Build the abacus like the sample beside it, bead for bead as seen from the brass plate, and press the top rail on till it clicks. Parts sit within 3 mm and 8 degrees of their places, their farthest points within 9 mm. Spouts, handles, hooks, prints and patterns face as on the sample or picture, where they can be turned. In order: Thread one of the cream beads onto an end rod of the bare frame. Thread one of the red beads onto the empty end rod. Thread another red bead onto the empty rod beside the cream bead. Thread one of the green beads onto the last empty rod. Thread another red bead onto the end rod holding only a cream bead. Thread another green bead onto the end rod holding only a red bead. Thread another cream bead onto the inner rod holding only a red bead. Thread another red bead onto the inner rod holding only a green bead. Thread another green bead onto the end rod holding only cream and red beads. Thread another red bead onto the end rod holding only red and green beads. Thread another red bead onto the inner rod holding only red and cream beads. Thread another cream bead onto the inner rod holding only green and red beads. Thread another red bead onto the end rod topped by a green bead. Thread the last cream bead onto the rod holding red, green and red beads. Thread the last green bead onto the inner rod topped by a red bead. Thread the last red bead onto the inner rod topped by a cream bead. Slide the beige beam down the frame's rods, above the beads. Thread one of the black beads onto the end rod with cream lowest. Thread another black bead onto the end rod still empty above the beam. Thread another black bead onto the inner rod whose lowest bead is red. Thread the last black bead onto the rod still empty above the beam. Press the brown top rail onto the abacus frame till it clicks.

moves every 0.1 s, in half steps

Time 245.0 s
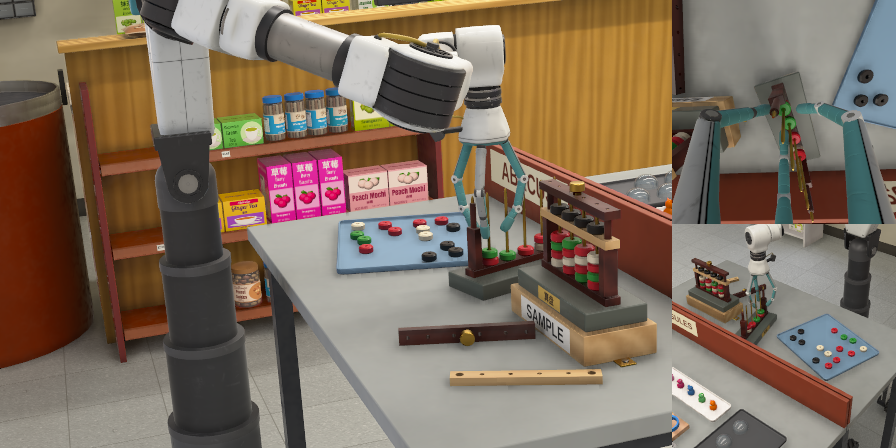C516 R553622677500600500530500595042t500473699i524514700m476513700e521550591

R497372505500500500500
R495380509e516444499
R487404533
R480432558500502500500
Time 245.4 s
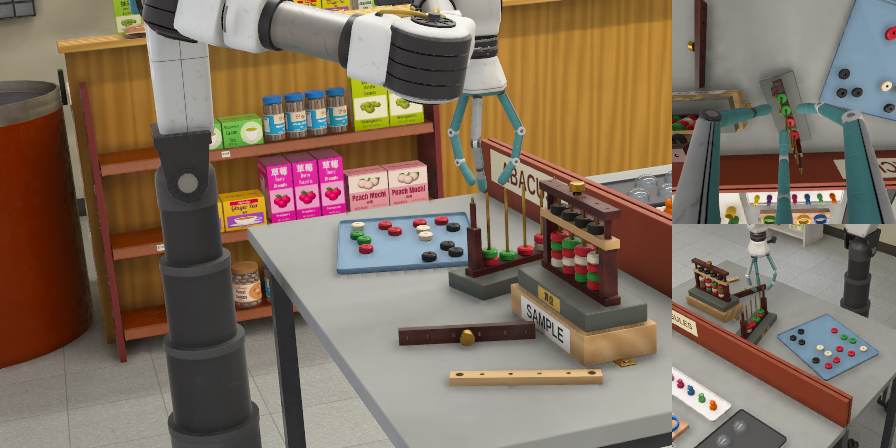C516 R552603679500600500530500595043t500473699i524514700m476514700e524541592

R469464593500504500500
R461492614
R459516627500504500500
R457534627500506500500
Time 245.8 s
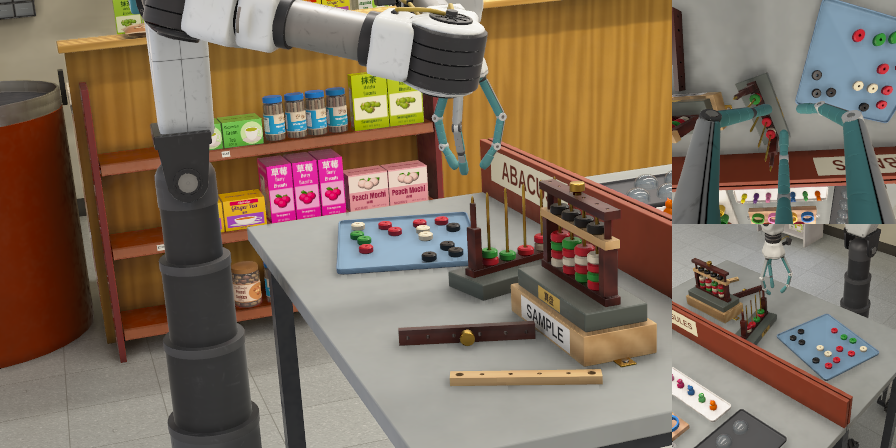C516 R547602695500600500532500595043t500473699i524514700m476514700e531542606

R458548623500506500500
R460560619500506500500
R461568614500506500500e507540598
R462574610502506500500e500540595
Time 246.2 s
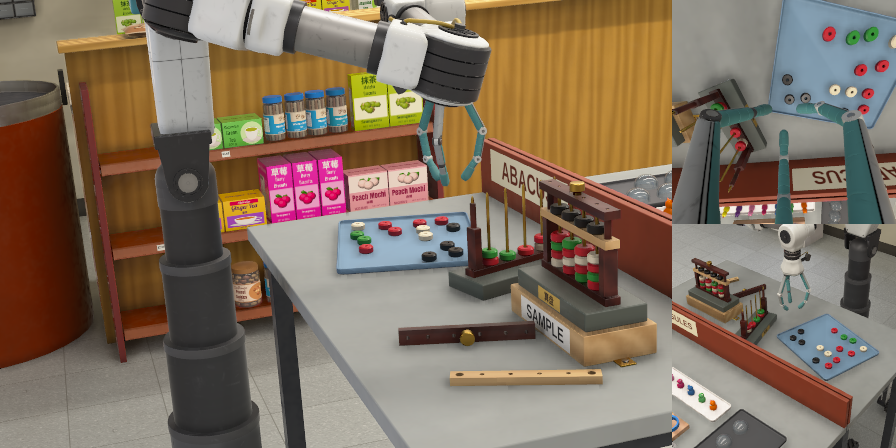C516 R541611715500600499535501594043t500473699i524514700m476514700e534549625

R464580608502506500500
R465584603502506500500
R466590599502506498500
R467594593502506498500
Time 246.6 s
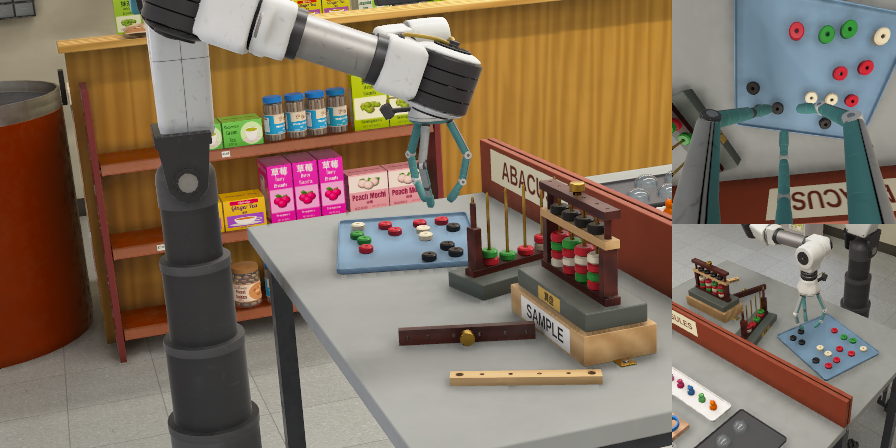C516 R536625732499600499538501592043t500473699i524514700m476514700e532556642

R472590582
R475580567
R482562548
R487542533502502500500
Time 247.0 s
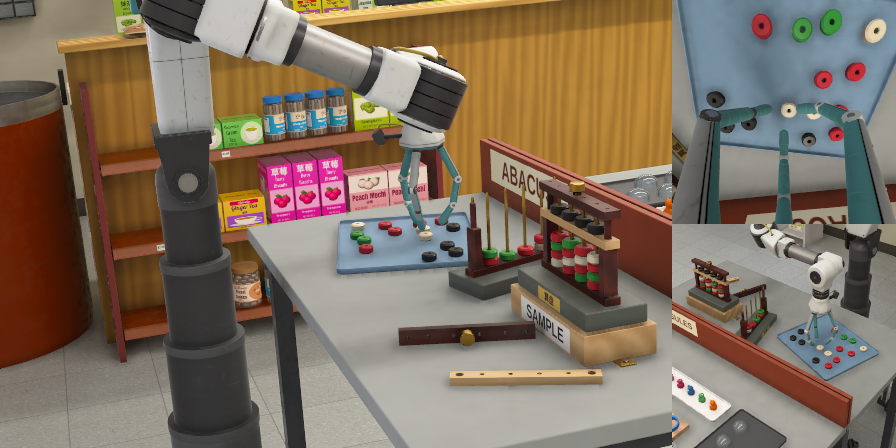C516 R532640745500600500540500592043t500473699i524514700m476514700e528563653

R493524517
hold
hold
hold
R498514500t500502501i497498500m503499500
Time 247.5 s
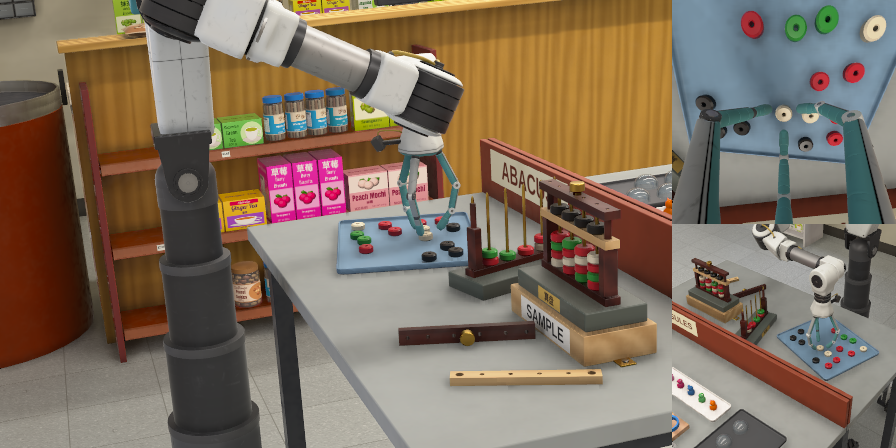C516 R531643747500600500541500591043t500473699i524514700m476514700e527565655

R498528500t500504501i495497500m505498500
R496528501t500505500i495497500m505497500
Rt500506500i495497500m504497500
Rt500506500i495497500m504497500
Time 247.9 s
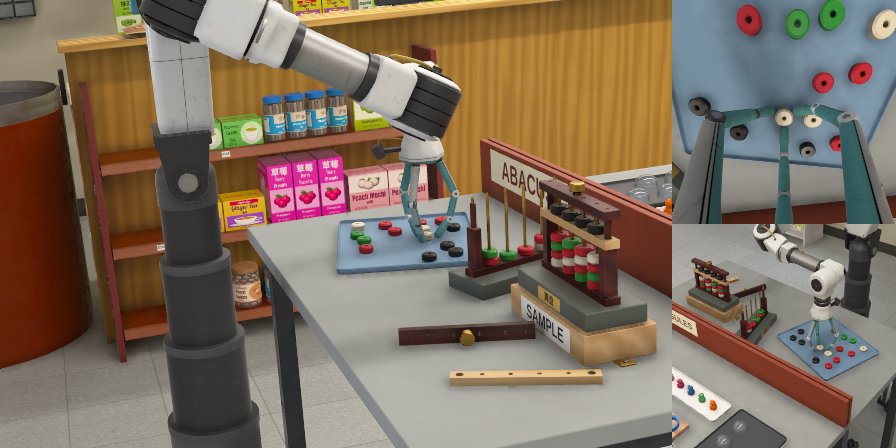C516 R531646747500600500541500591032t500477700i519511700m481511700e526567655

Rt500505500i495497500m504497500
R498496502t500506500i495497500m505498500
R500490500t500504498i495497498m505498498
R503468495t500509497i488493495m511493496
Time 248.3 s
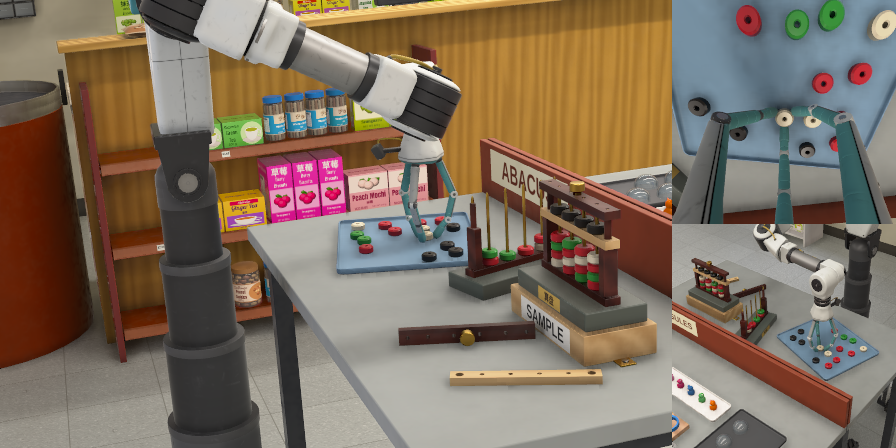C516 R531646747500600500541500591024t500483700i516509701m484510700e526567655

R506442489t500513495i482489492m517489493e518470487
R517416471t500512496i484491494m515490494e527456469
R528400452498502500500t500509497i488493496m512492495
R539396434498504500500
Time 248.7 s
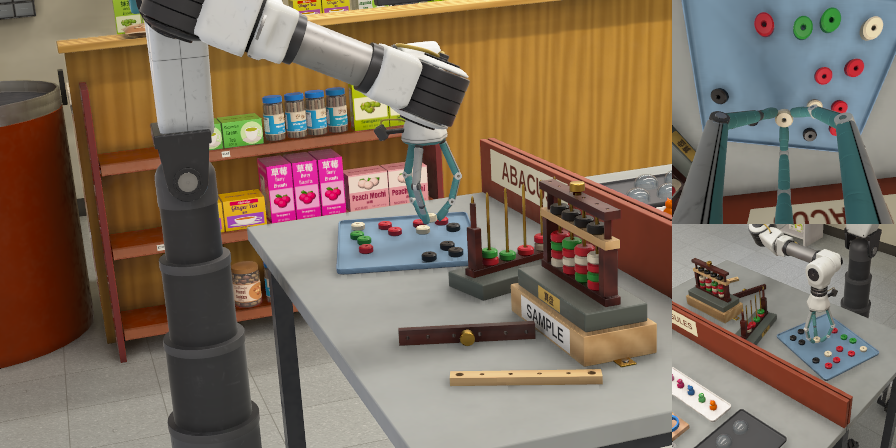C516 R534635743500600500541500591022t500483699i515509699m484509699e530561651

R548398423498506500500
R554406414500506500500
R557412407500506500500
R560420402498506500500
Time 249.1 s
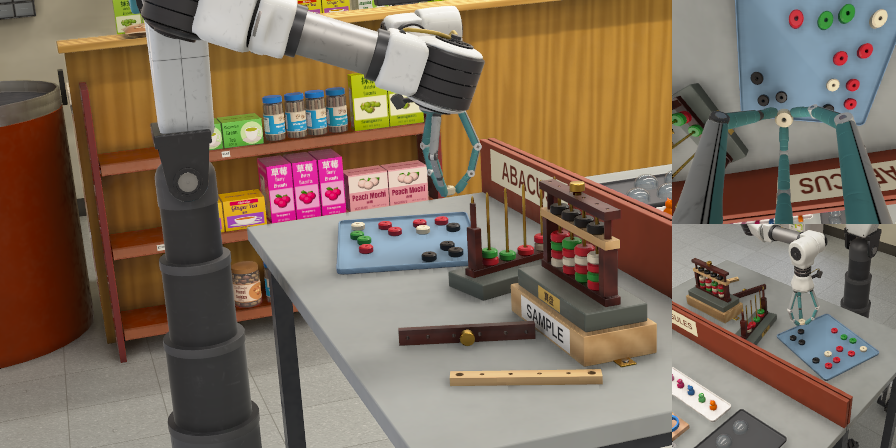C516 R543619729500600501544499590022t500483699i515509699m484509699e533553637

R562426398498506500500
R565436395498506500500
R567444393498506500500e498458407
R568456389498506500500
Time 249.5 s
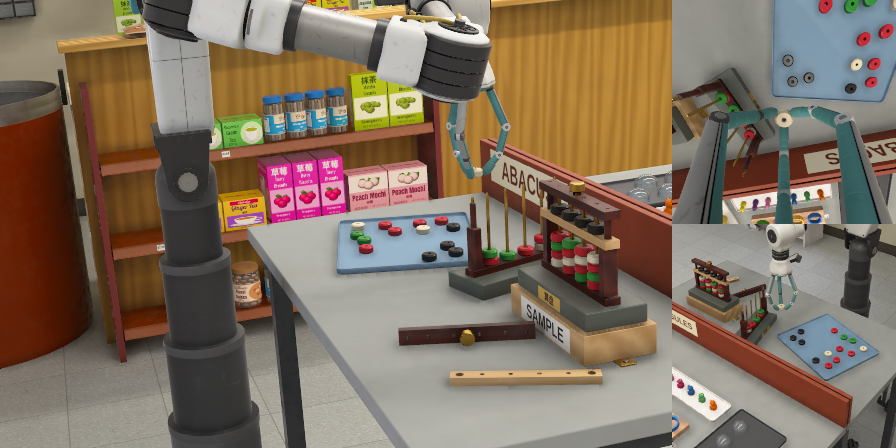C516 R554608711500600500547500588022t500483699i515509699m484509699e534546622

R570466388
R565482395498504500500
R557492407
R545500429
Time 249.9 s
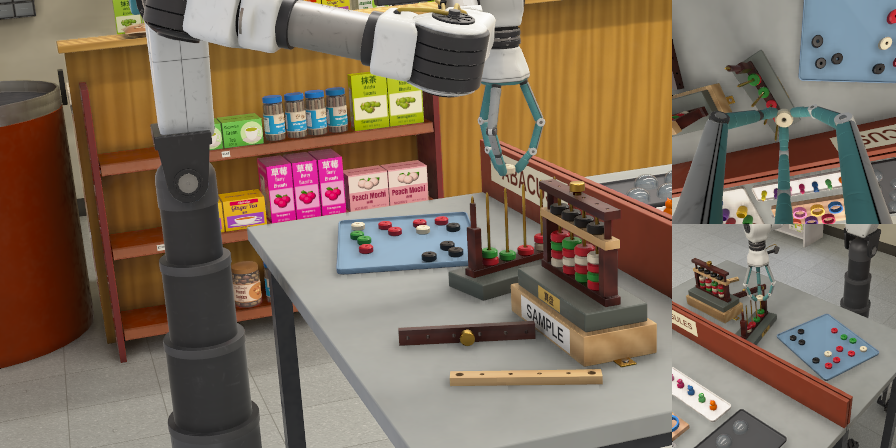C516 R565604693500600500549500587022t500483699i515509699m484509699e531542608

R530504452500502498500
R516502475
hold
R500498498
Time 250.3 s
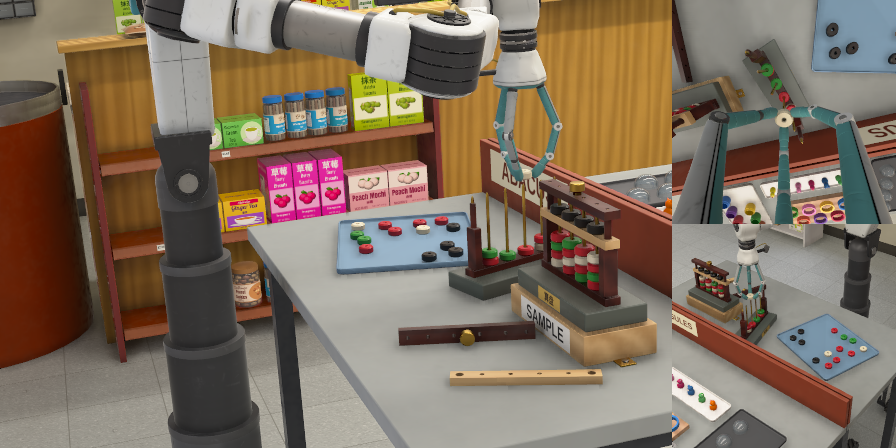C516 R569604686500600500550500587022t500483699i515509699m484509699e530542604

hold
hold
R494504503
R492510503
R492516503
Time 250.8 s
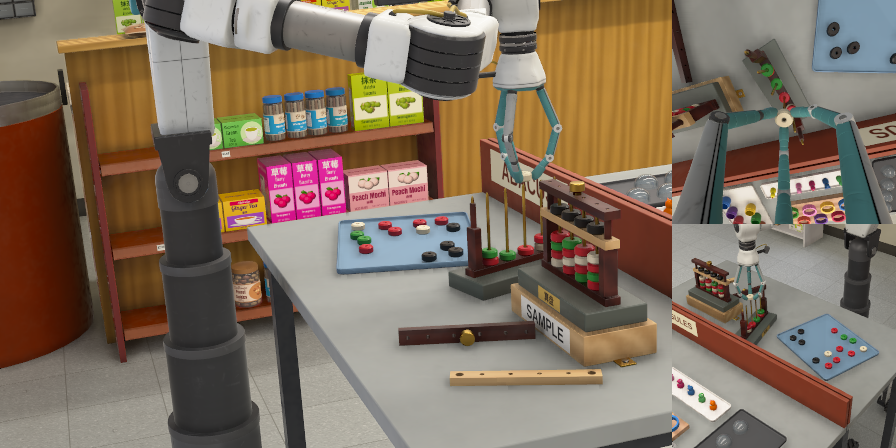C516 R569605686500600500550500587022t500483699i515509699m484509699e530542604

R494522503
R496534501
R498550500
R498572500
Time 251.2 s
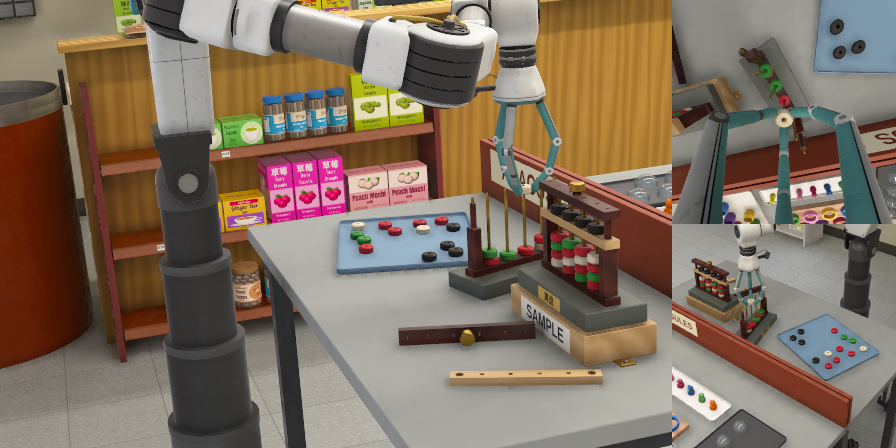C516 R569612686500600500550500587022t500483699i515509699m484509699e529545604

R498590502e488536500
R498598502e488538502
R498592502
R496574501
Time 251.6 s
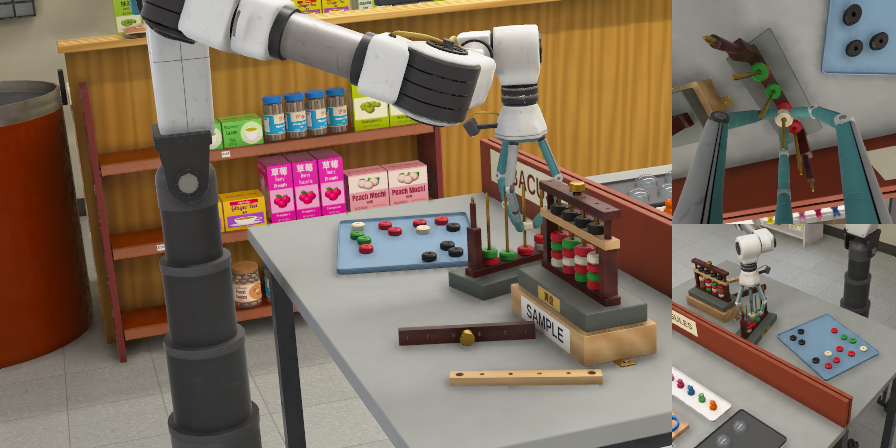C516 R569626686500600500550500587022t500483699i515509699m484509699e527551605

R496554501
R498530500
hold
hold
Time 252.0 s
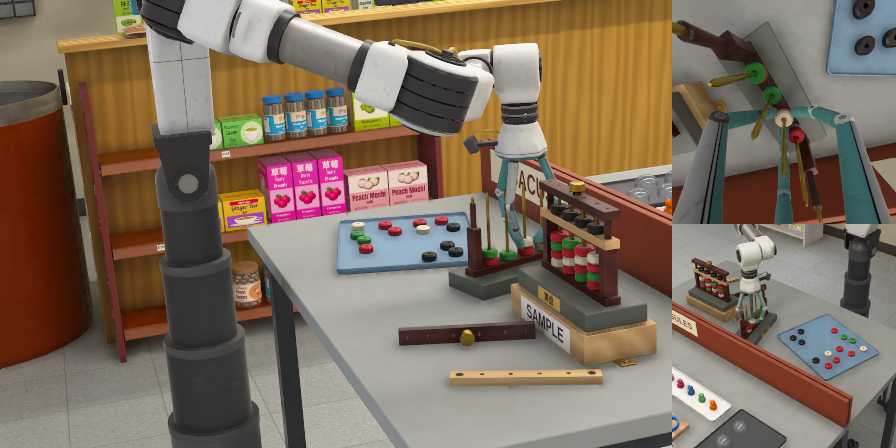C516 R569634686500600500550500587022t500483699i515509699m484509699e526554605

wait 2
R498500500t500505499i494496498m506496498
Rt500501500i500500501m500500501
R496502501t500499500i501500500m499500500
Rt500498500i501501500m499501500
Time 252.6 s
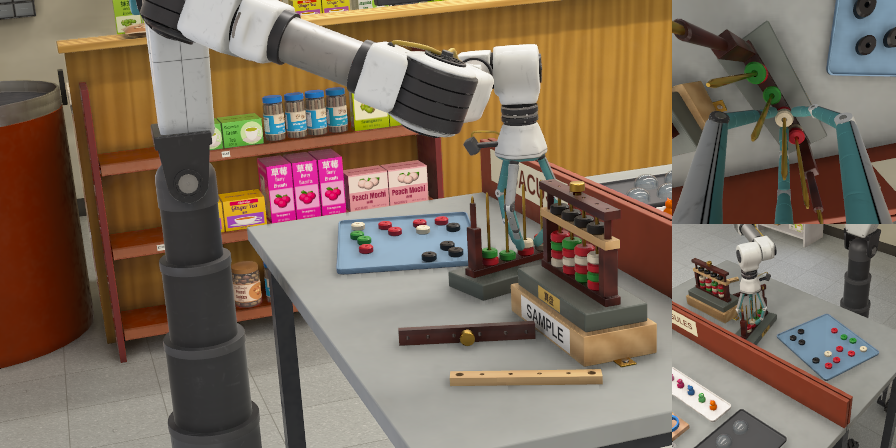C516 R569634686500600500550500587026t500481700i516510700m482510700e526555605

R496494503t500498499i502501499m499501499
R498482502t500497500m498501500
R498454502t500492500i507504500m493504500
R498422502m495503500
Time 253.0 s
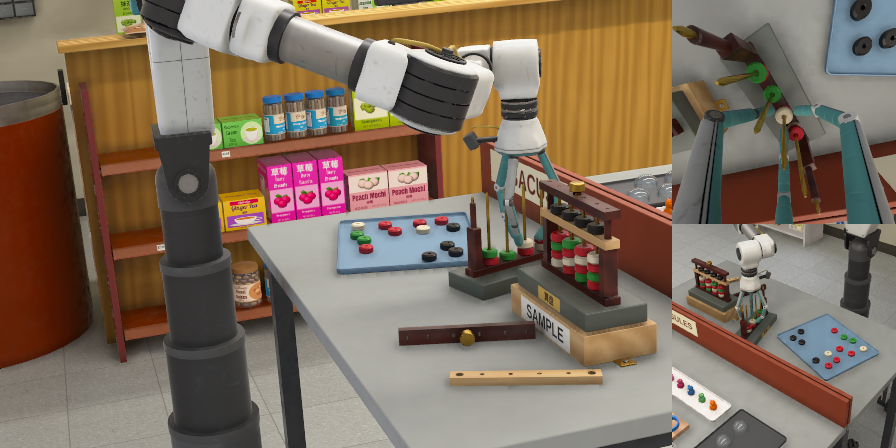C516 R569630686501600500550500587037t500475699i521512700m477513700e526554605

R498390502
R496372501i502501500
R494368503e517438495
R485378509
